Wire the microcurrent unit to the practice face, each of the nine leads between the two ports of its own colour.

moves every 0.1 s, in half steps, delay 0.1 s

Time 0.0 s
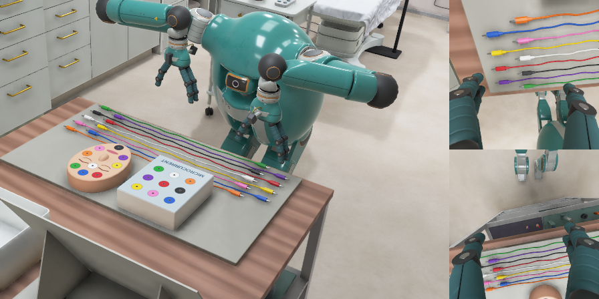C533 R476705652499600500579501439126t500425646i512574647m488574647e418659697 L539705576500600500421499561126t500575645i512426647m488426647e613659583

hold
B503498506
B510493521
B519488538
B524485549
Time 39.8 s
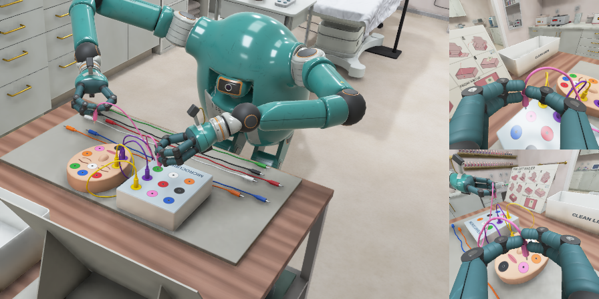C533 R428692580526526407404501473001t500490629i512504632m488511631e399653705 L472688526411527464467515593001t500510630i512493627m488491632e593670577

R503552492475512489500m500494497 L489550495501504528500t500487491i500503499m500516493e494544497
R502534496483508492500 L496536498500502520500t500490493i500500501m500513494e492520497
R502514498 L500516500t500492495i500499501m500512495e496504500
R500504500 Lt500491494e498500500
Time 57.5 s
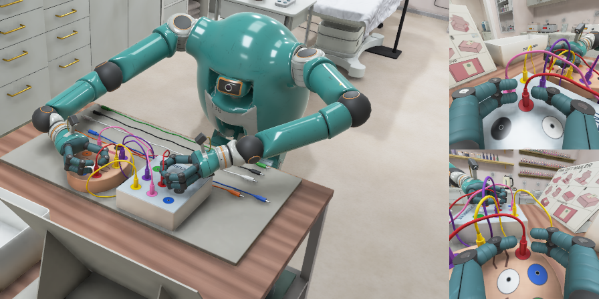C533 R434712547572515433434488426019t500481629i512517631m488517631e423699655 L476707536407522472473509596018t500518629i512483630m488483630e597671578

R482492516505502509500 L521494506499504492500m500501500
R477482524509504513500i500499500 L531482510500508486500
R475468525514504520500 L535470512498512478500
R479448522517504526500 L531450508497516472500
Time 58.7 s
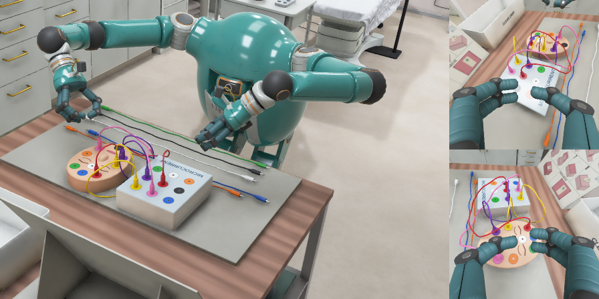C533 R424689568546569444437481425017t500482629i512516631m488517631e407672670 L499684542428569493508519598017t500518629i512483630m488484630e605656583

R502508569523498525500e486464535 L565514509498512466500
R502514569526496523500 L561524511498512466500
R500522568526496523500 L557534510496512463500
R499530562525496525500 L553542508494512465500
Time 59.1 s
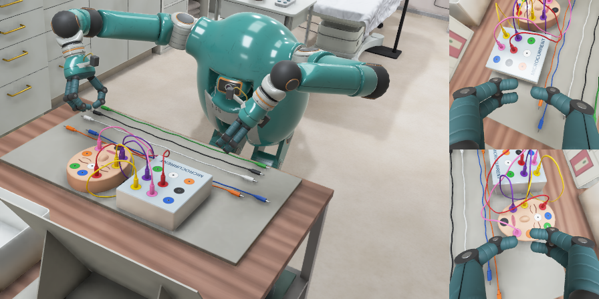C533 R424691584533585458441484421017t500482629i512516631m488517631e403665679 L514688544448585497523517596017t500518629i512483630m488484630e606653584

R497534558525496525500 L549546508494512465500
R498540556525498525500 L547550507494512465500
R494544556523498527500 L541554509492512467500e494494499
R494548554523498527500 L539556508492512467500
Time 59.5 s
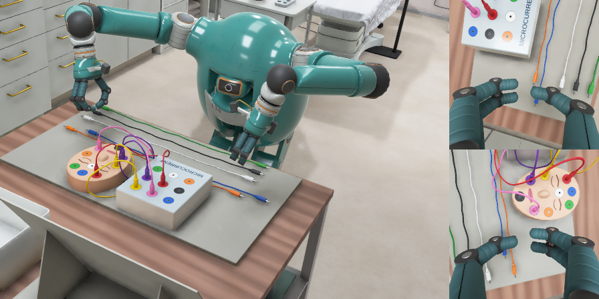C533 R423699597516596475446488417017t500482629i512516631m488517631e402662683 L525698546471596497535514592017t500518629i512483630m488484630e606653585

R494550550523498527500 L539554508492512467500
R495554546523498527500 L537558508490510467500
R495552542521498527500 L533556508489510469500
R496542534516498522500 L525546507493510475500
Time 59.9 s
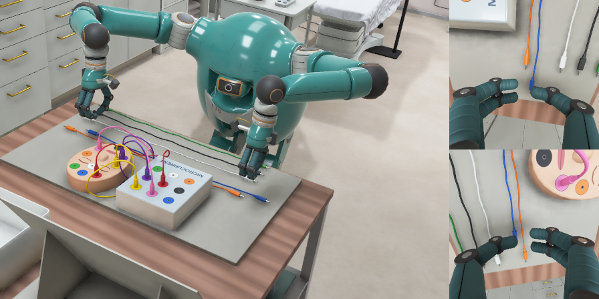C533 R421710609496600492449491414017t500482629i512516631m488517631e401663684 L534711548495599491546511588017t500518629i512483630m488484630e605653584

R497530524510498515500 L516532504494506483500
L508516503497502492500
R500504502
R500500500502500500500
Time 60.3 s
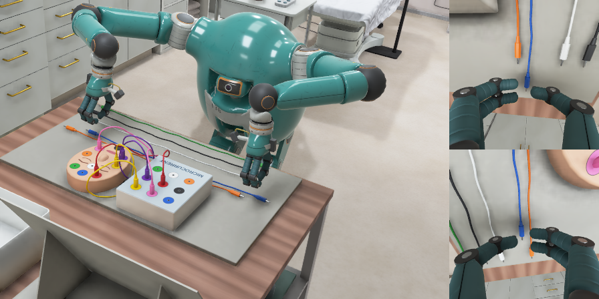C533 R421715613487599498451491413017t500482629i512516631m488517631e401664684 L537717549505599488551508586017t500518629i512483630m488484630e604654583

L500500500500500500500
hold
R500508500e500496502 L500508500
R500524500 L498524500
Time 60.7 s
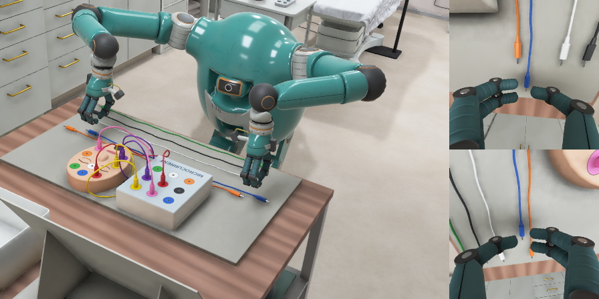C533 R421715613486599499451492413017t500482629i512516631m488517631e402664683 L537717549505599487551508586017t500518629i512483630m488484630e604654583

R500538500 L498540500500502500500
R500544498 L498544500
R500544498 L500542500500502500500
R500538500 L500538498e498506498
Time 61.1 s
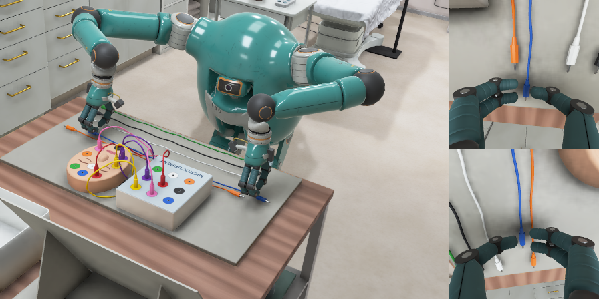C533 R421723613486599499451492413017t500482629i512516631m488517631e401666683 L537725549505599488552508585017t500518629i512483630m488484630e604657582

R500530500 L500532500
R500522500 L498520500
R502516500 L500514500
hold
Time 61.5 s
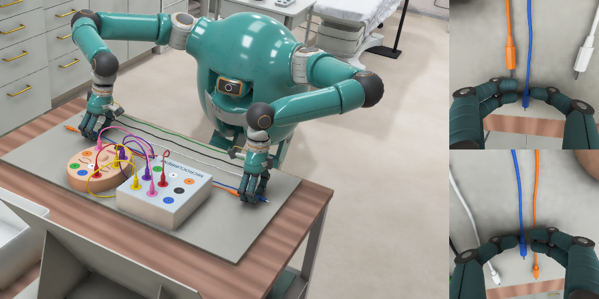C533 R421729613486599498451492413017t500482629i512516630m488517631e401669683 L537730549504599487552509585017t500518628i512483630m488484630e603658582

Lt500500502
R500508500t500504500i500500501m500495500 Lt500497502i500504501m500505500
hold
Rt500504500m500495500 Lm500505500
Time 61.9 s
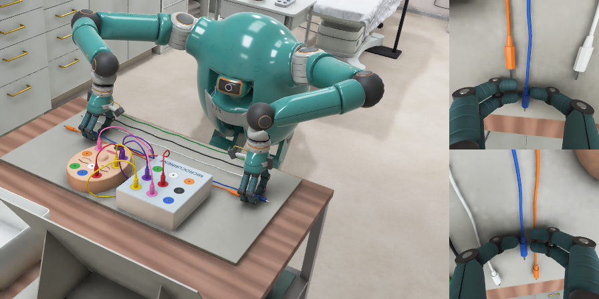C533 R421729613486599498451491413015t500484629i512517630m488515631e401669683 L537730549504599488552508585015t500517628i512484630m488486631e603658582

Rt500503501i500500501m500495500 Lt500497501i500505500m500505500
Rt500503501m500495500 Lt500497501i500505500m500505500
Rm500498500 Lt500497501i500505500m500505500
Rt500501498i500497499m500497498 Lt500502501i500505500m500501500
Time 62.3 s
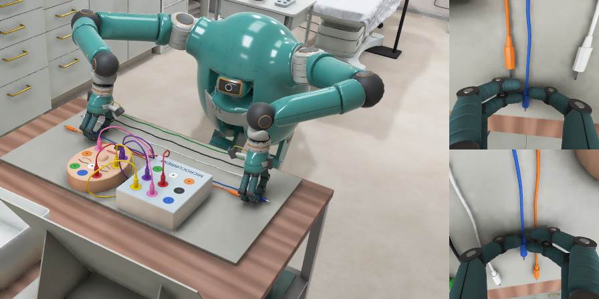C533 R421729613486599498451491413009t500487630i512518630m488510631e401669683 L537730549504599488552508585008t500515628i512487630m488491631e603658582

Rt500506496i500493498m500494497 Lm500499500
Rt500509494i500490496m500491495 Li500504501
Li500504501
Li500504501
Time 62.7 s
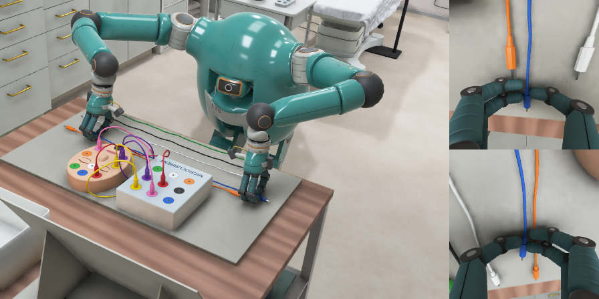C533 R420729613486599498451491413006t500489629i512514629m488510630e401669683 L537730548504599487552509585009t500517628i512491630m488491631e603658582

Rt500509495i500493498m500491496 Li500504501
Lt500498501i500501500m500501499
Rm500490496 Lt500494498i500503498m500505497
Lt500490496i500506497m500508496
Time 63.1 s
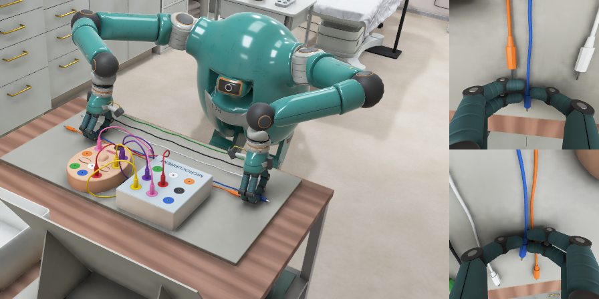C533 R420729613486599498451492413004t500490629i512512628m488510630e401669683 L537730549504599488552508585006t500516628i512493629m488492630e603658582

Lt500490496i500507497m500508496
L500510498t500490496m500508496
Li500505498
Rt500509494i500494498m500489495 Lt500490496m500508497
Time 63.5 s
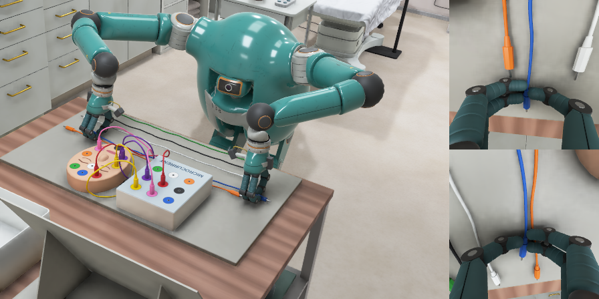C533 R421729613486599498451492413004t500490629i512512628m488510630e401669683 L537730549504599488552508585002t500514627i512497628m488493629e603659582

hold
L498510496i500504498m500509497
R502504500t500512492i500492497m500487494 L498508496t500487494i500507496m500511495
R502496500500500498500t500513491i500491496m500486493 L498500496500500502500m500512494
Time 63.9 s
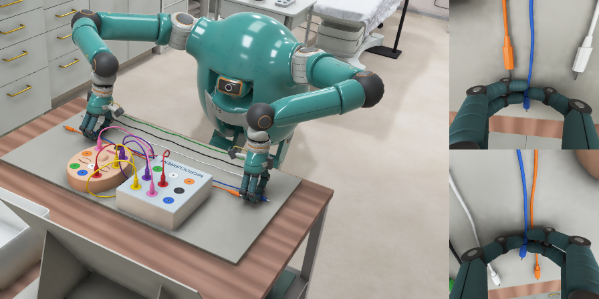C533 R421729613486599498451492413003t500490629i512511628m488510630e401669683 L537730549505599488552508585001t500513628i512497628m488494629e603658582

R502484500497500492500 L496488498499498506500t500486493i500507496
R502464496492498485500i500494497 L496468500500494514500t500486492i500507496m500512494
R501446494488498479500t500509494i500498499m500489495 L496448502502490522500t500488493i500506497m500511495
R501432490487496474500t500506496i500500501m500491497 L494430499503486530500t500492496i500503499m500508497
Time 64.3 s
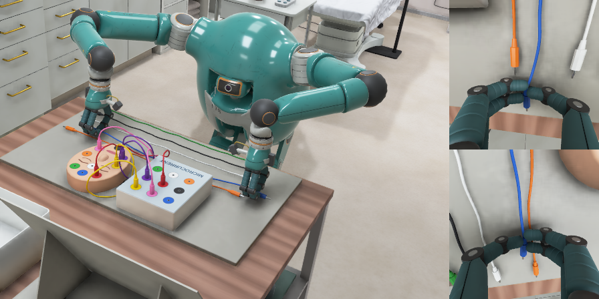C533 R421724612494600494451492413001t500490629i512508628m488510630e400668685 L536725549498599488549511587000t500512629i512498629m488493630e606658583

R502426486483498472500e495478526 L490422497504486535500t500493497
R500424478481498472500 L485420492504486535500t500493496m500508497
R495426471481500472500i500499499 L481422488502484534500
R494432465481500474500 L476424483502484534500
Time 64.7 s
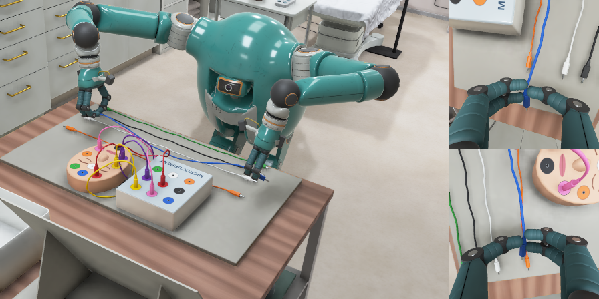C533 R422706607518596480450491414002t500490630i512509629m488509631e399664691 L532706547471595488532521592000t500513630i512497630m488493631e616654588

R493436459479502473500 L470428477502484534500e509488509
R489444451477504473500 L465434470502484532500
R486450442477504475500 L460440465500484534500
R485460436476504477500 L454450459500484534500
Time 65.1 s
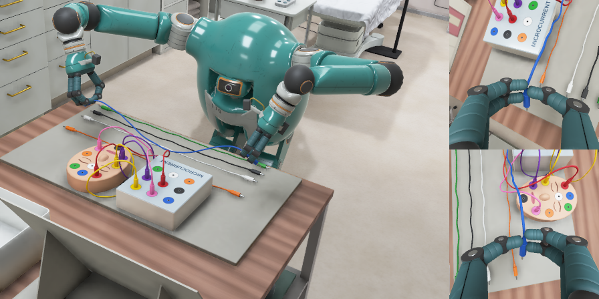C533 R420694598533588466447488416002t500490630i512509629m488509631e399664690 L526692542452587485517525595000t500513630i512497630m488493631e617653589

R484466432476506477500 L451458454500482534500
R484470430477506475500 L447462452500482534500
R488474428476506477500t500509495i500498499m500490496e514514463 L445468454498484532500t500491495i500505497m500509496
R492478427476506477500t500507495m500491496e517514460 L441472455498484532500t500489494m500510495
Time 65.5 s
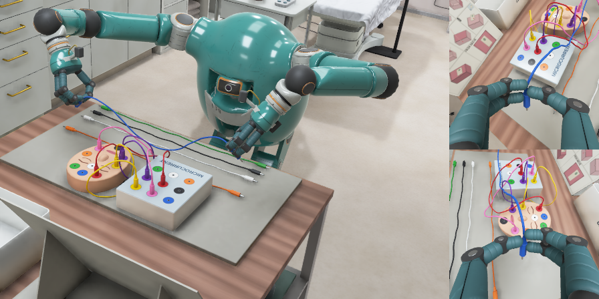C533 R417686583547573451441484421002t500490630i512509629m488509631e401667682 L514683532435572478498527596000t500513630i512497630m488493631e613654587

R498482425477506475500t500509495m500490496e519520454 L434476456498484534500t500491494m500509495
R505492424477504475500t500510493i500496498m500489495e524528450 L430486462500484536500t500489493i500506496m500511494
R511498423477504475500t500512492i500495497m500487494 L427492470500486536500t500488492i500507495
R520514428477504475500t500513491i500494497m500486493 L424508479500486536500t500487491i500508495m500513493
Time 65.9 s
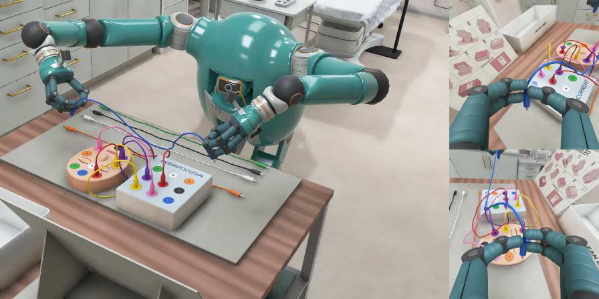C533 R418682566557554438436482426002t500490630i512508629m488509631e406671672 L499678522421553469480524595000t500512630i512497630m488493631e607656584

R526532434479504475500t500514490i500494496m500485492 L425528486502488536500t500485490i500509494m500514492
R522548444479504473500i500494496 L435548491502490536500i500509494m500515492
R519562458477502473500t500511492i500497498m500488494 L451564490502490536500e477532487
R513568471477502473500t500508495i500499500m500490496 L468568494502492536500i500509494
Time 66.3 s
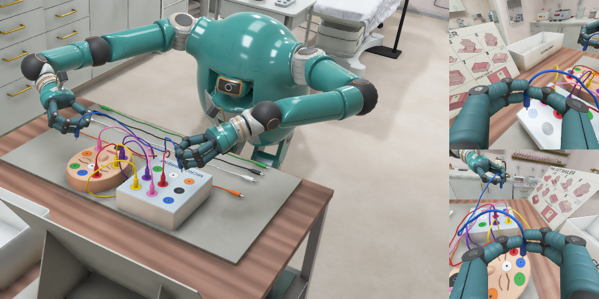C533 R423690552564531429430484430001t500490630i512507628m488509631e412682662 L484685519413532463466516593000t500512630i512498629m488493631e600663580

R508562483481502476500 L482560498500494534500t500487491i500507495m500513493
R505548491486502482500i500499499 L490546497501496526500t500490494i500504497m500510495e489524495
R502532496489500489500 L496530498500496518500t500492495i500503498m500509496e492516497
R502514500 L498510500e494510497
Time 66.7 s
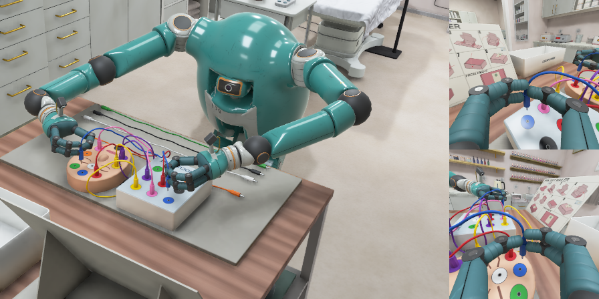C533 R425702548566510426427486433002t500490631i512508629m488509632e417698660 L480697519409511459460506591000t500512630i512498630m488493631e597671578

Le500504500
L500500500
hold
R500504500502500500500 L500504500500500498500
R500512500504500502500 L502512502501502494500
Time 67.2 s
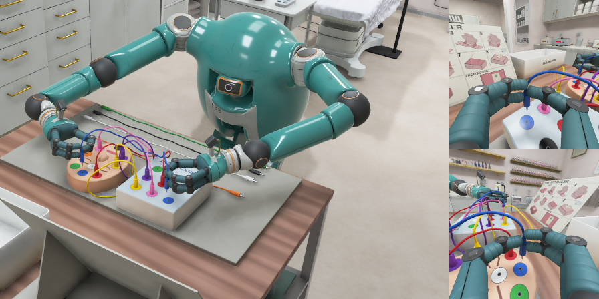C533 R425702549566509426427486433002t500490631i512508629m488509632e417698660 L480697519410510459459506591000t500512630i512498630m488493632e596671578

R500518502506500505500 L504518502501502490500
R502520502505500507500 L506522501501500488500
R500520502503500506500 L502520502499500490500
R498520500 L500520502
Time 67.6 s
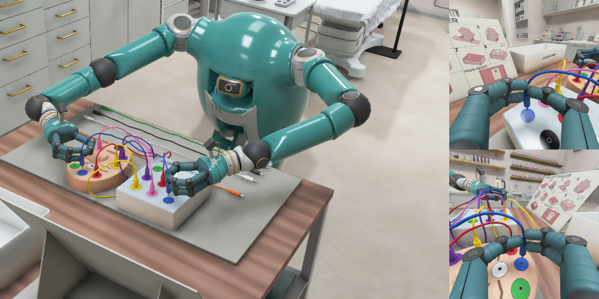C533 R425706549566514426428485432002t500490631i512508629m488509632e417699660 L481701519410517459460508591000t500512630i512498630m488493632e596670578

R500520500502500500500 L500518500
R502516500 L500518498
R500514500t500509494i500498499 L500514500
R498514500t500510493i500497498m500489494 Lt500490494i500505497m500510495
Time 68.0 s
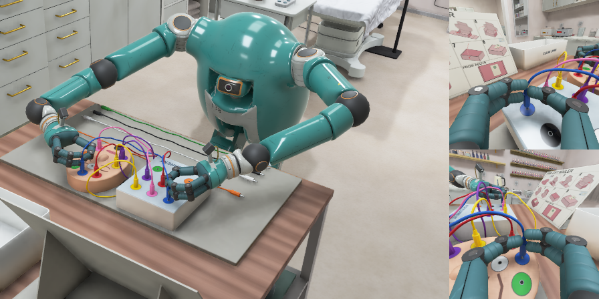C533 R425709549566515426428485432002t500490631i512508629m488509632e418700660 L481704519410517459460509591000t500512630i512498630m488493632e596672578

Rt500512492i500495498m500487494 Lt500489493i500506496m500511494
Rt500513491i500494497m500486493 Lt500487492i500507495m500512493
Rt500514490m500485492 Lt500486490i500508494m500513492
Rt500516489i500493496m500484491 Lt500485490i500509494m500515492
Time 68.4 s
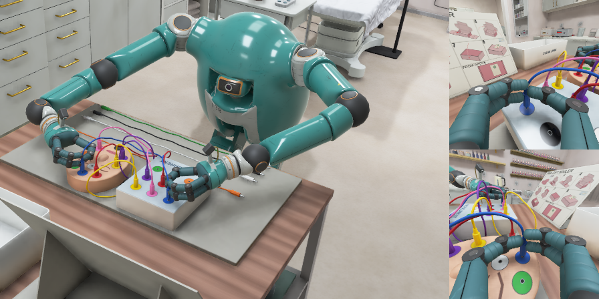C533 R425709549566515426428486432001t500490631i512507629m488509632e418700660 L481705519410517459460509591000t500512630i512498630m488493632e596672578

Lt500484489m500515491
R500508498 L500512498i500509494
R500514498t500516488 L500518498
R498522498 L500526498
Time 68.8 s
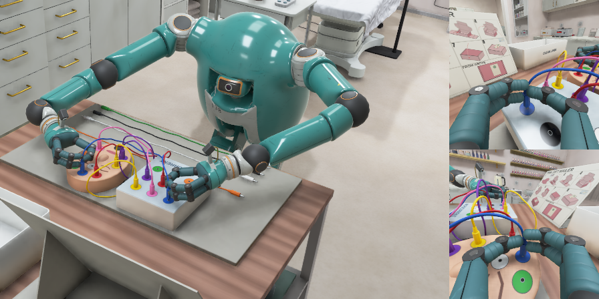C533 R425710549566515426428486432000t500490631i512507629m488509632e418700660 L481705519410517459460509591000t500512630i512498630m488493631e596672578

R498534498 L500534498
R498542498 L500542498
R496550498498500498500 L500548498500500502500
R494554497 L500554498
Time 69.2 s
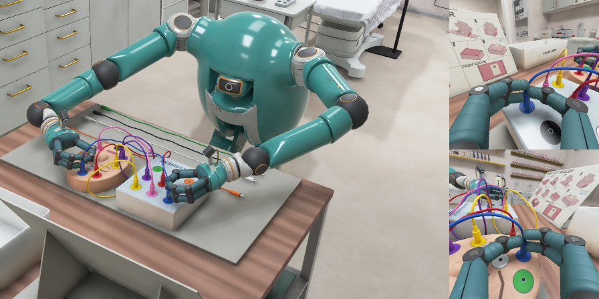C533 R426711549566513426428484433000t500491630i512507629m488509632e420701658 L481706520410515459460510591000t500512630i512498629m488493631e595675577

R496556496510500503500 L496548496505500492500
R499548494515500510500 L496546496510500483500
R498528496509500505500 L496526496507502489500
R496510496502500498500t500514489e488502515 L500508496502502496500
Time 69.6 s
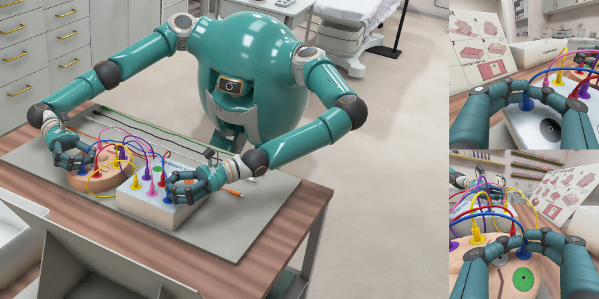C533 R426712549566516427428484432001t500491630i512508629m488510632e420700658 L481707520411518459460509591000t500511630i512499629m488493631e595675577

R496504498t500509492i500497497m500489494e489500511 L500502496500500500500t500490493i500503497m500509495
R498500498t500499497i500504500m500500497 L500500498t500500498i500492500m500498498
Rt500492499i500509502m500507499 L500500498t500505499i500486501m500491499
Rt500492499i500509502m500508499 L500500498t500506499i500486501m500490499
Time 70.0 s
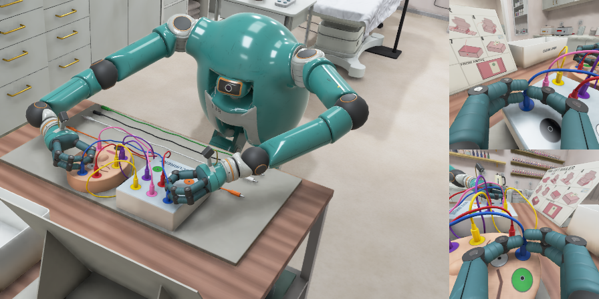C533 R425712549566516427428486432002t500490630i512508629m488509631e418700659 L481707519410518460461509591001t500512630i512496629m488492631e596673577

Rt500492501i500507502 Lt500506500i500490501
Rt500497500i500503500 Li500496500m500497500
Rm500501500 Lt500501500i500499500
R498500504t500501500 L502500502t500499500
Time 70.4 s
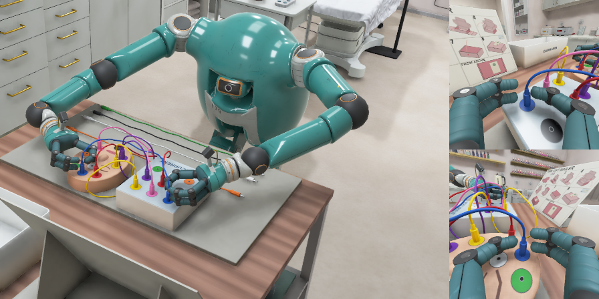C533 R425712549566515427428485432019t500481630i512517631m488517630e418700659 L481707519410518459460509591018t500519629i512483630m488483630e596673577

R491498509502500502500 L511498505500502498500
R484494516505502507500i500499500 L521494510501504492500
R481484524511502511500 L529486513502506484500e533506508
R477468528516502518500 L530470516502508478500e539512510
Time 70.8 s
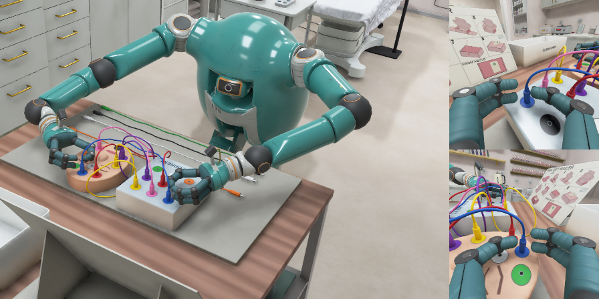C533 R423711551565518427428485432018t500482630i512517630m488517630e416699662 L483706520410521461462510592017t500518629i512483630m488483630e599673578

R479444526520500522500 L531448514503510472500e529494509
R481428524523500525500 L529432511504510466500e509468505
R483420528523502525500 L524422515504512466500e498454504
R485428541523502525500 L528432521504514466500e497452506
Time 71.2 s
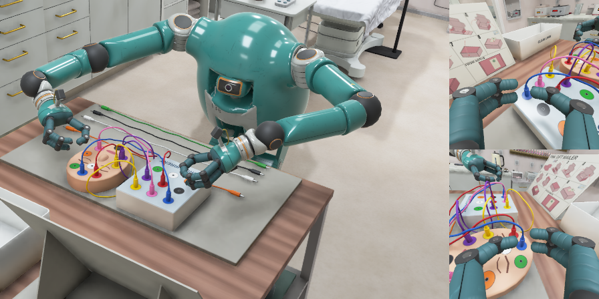C533 R418698557559541431430483430017t500482630i512516630m488517630e409682667 L490694523415542468472515595017t500518629i512483630m488483630e604668580

R491450563525502525500 L536450536504514464500
R497472580525502525500 L545468549504512464500
R500488587523500525500 L546484557502512464500
R502494589523500525500 L546496559502512466500
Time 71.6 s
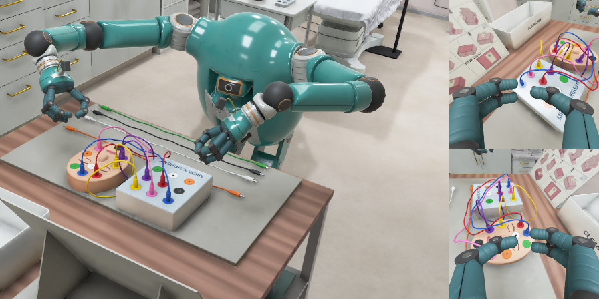C533 R416689572548563439432483429017t500482630i512516630m488517630e402671679 L499684532426563477486518597017t500518629i512483630m488483630e606659583

R502502589526500523500 L544504559502512466500
R504506587526500523500 L544512559502512464500
R505514585526500523500e490468549 L542522559502512464500e504490504
R501522585528500523500 L540530555502510464500e501482506
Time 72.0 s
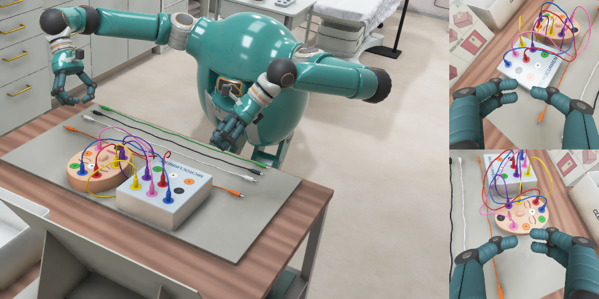C533 R416690591534581452435484426017t500482630i512516630m488517630e399664692 L509686545443581484500520598017t500518629i512483630m488483630e609655585

R499528582528500523500 L539538551502510466500e501482506
R499534580526500523500 L537544548502512466500e496490502
R497540578525500525500 L535552544502512464500e490498497
R497546576525500525500 L534552540500510464500e487500494
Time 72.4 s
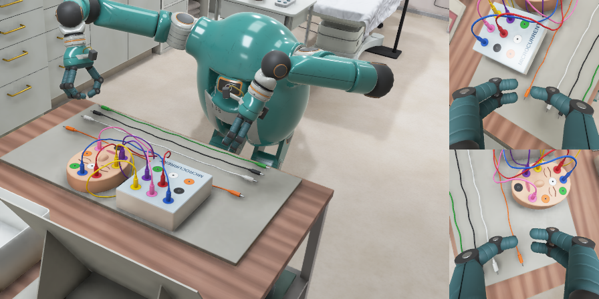C533 R416695607520592467436486424017t500482630i512516630m488517630e398661699 L517693556461592488511517598017t500518629i512483630m488483630e609653586

R496550572526502523500 L532556538500508464500e485498494
R494552568526502523500 L530558538500510466500
R495554564525502525500 L528562537500510466500
R496550556524502523500 L527560531498508466500
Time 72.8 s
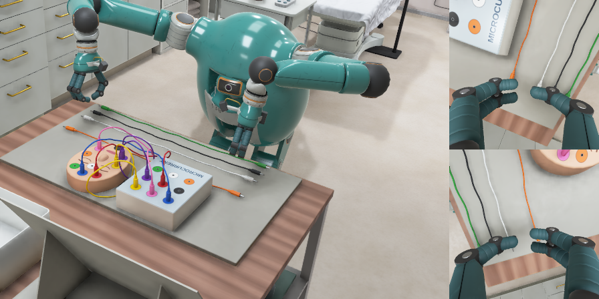C533 R414707626500599487438489422017t500482630i512516630m488517630e397660706 L525707566489599490524513596017t500518629i512483630m488483630e605653584

R495540542520500518500 L521548525499506472500
R497528528517500514500 L514532516500504480500
R500516514 L507516509499504490500
L502506502
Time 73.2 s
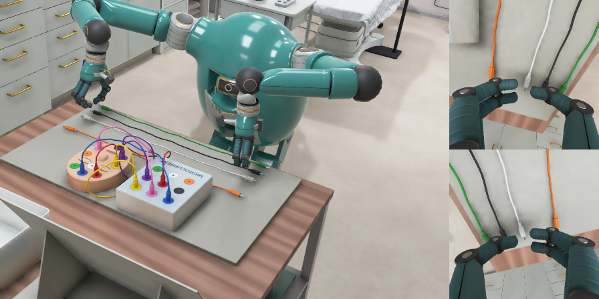C533 R413714634487599499439492422017t500482630i512516630m488517630e397661705 L530716570506599489530508595017t500518629i512483630m488483630e601655582

L500500500500500500500
hold
R500506498 L498506500
R500522498500498500500 L498522500
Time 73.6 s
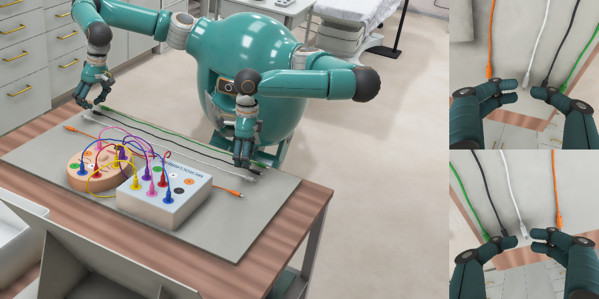C533 R413716635487599500439492421017t500482630i512516630m488517630e397661705 L530717570508599489531508595017t500518629i512483630m488483630e600655582

R500538500 L498538500500498500500
R500544498500496500500 L498544500
R500542498500496500500 L500542502500498500500
R498538500500496500500 L500538500
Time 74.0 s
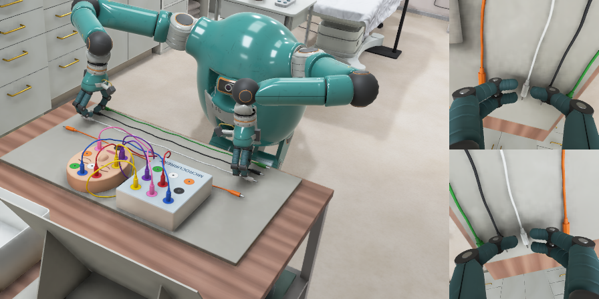C533 R413723634487599500440492420017t500482630i512516630m488517630e397664705 L530725570508599489530508595017t500518629i512483630m488483630e599658581

R500532502500496500500 L500532500
R500522500 L500524500
R500514500 L500514500
R500508498 Lt500501502
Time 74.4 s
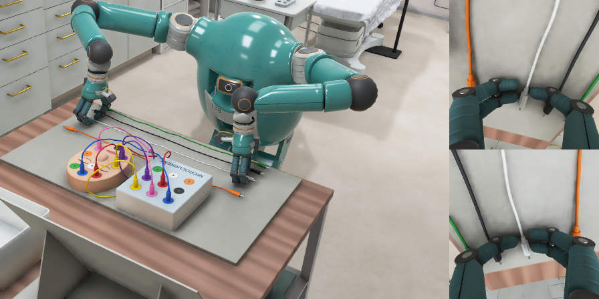C533 R413729635487599500442492419017t500483629i512516630m488517630e396666705 L530730571508599489529508595016t500517628i512483630m488483630e599660580

L500512498t500500501i500501500m500501500
Rt500503501i500496500m500496500 Lt500498500i500503499m500503499
Lt500494498i500506498m500506497
Ri500496500m500496500 Lt500492497i500508497m500507496
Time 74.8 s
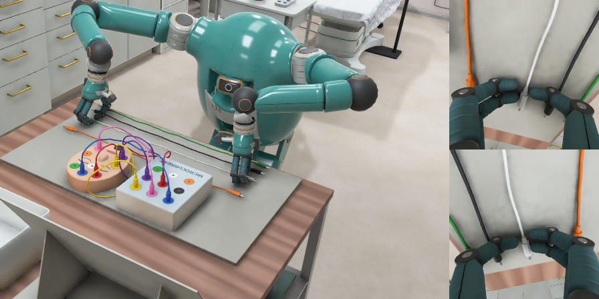C533 R413729635487599500442492419014t500484628i512515630m488515630e396666705 L530730571507599489529508595015t500516627i512483629m488485630e599661580

Rt500503501i500496500m500496500 Lt500492498i500507498m500506497
Ri500496500m500501500 Li500506499m500505499
Rt500503501i500496500 Lt500495499m500505499
Rt500503501i500496501 Lt500495499i500504500
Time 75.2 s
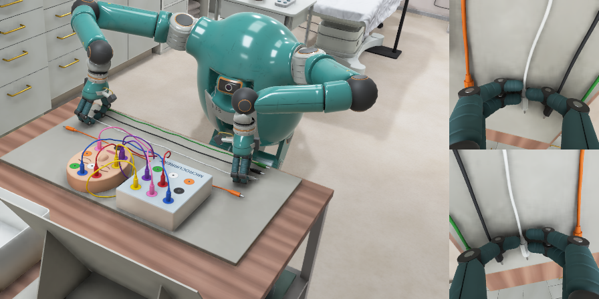C533 R413729635487599500442492419009t500486629i512510630m488513630e396666705 L530730571507599489529508595003t500511625i512491627m488489628e599661580

Rt500503501i500496501 Lt500494499m500506499
Rt500504501i500496501 Li500504500
Rt500499500i500498500 Lt500493498i500504499m500507498
Rt500503498i500497498m500496499 Li500505499
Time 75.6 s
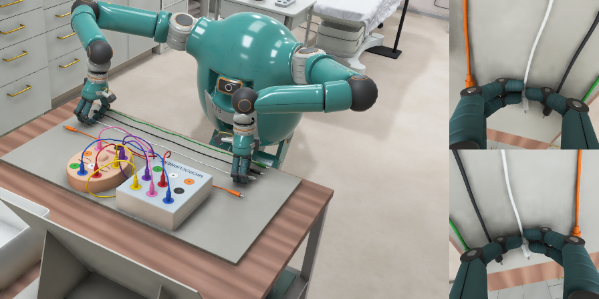C533 R413729634487599500442492419005t500489629i512507630m488515630e396666705 L530730571507599489529508595002t500510626i512492627m488490629e599661580

Rt500507496i500494497m500493497
Rt500510495i500492496m500491496 Lt500493497m500507497
Rt500509495
hold
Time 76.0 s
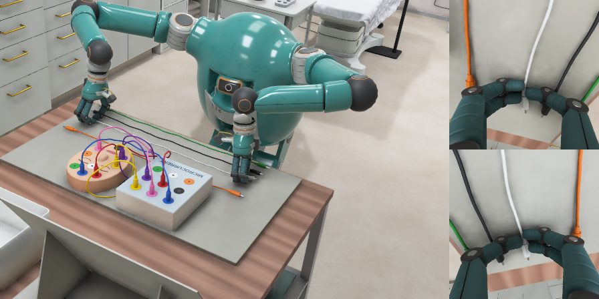C533 R413729634487599500442492419002t500490628i512506629m488513629e396666705 L530730571507599489529509595001t500510626i512493628m488490629e599661580

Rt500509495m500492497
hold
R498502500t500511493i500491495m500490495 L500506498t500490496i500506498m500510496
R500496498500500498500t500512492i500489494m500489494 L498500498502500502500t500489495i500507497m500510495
